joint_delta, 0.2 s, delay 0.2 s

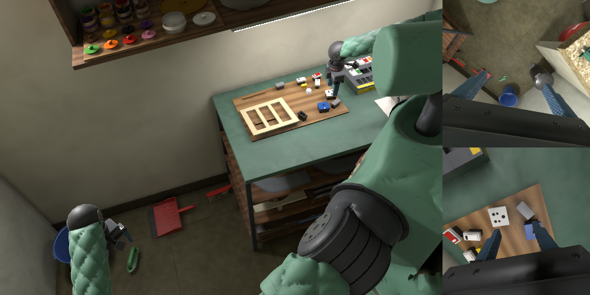R joints 17 86 -46 101 79 -61 -31, 551 -696 927, 1 0 -100, -73 68 -1, 62. L joints 28 68 -30 113 72 -97 32, 649 499 1094, 0 0 -100, 0 100 0, 110. Torso joints 886. Base. Camera 16 539 2076, 49 -43 -76, -76 -64 -12

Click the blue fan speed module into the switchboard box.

R504463502536453473583500 B500500500
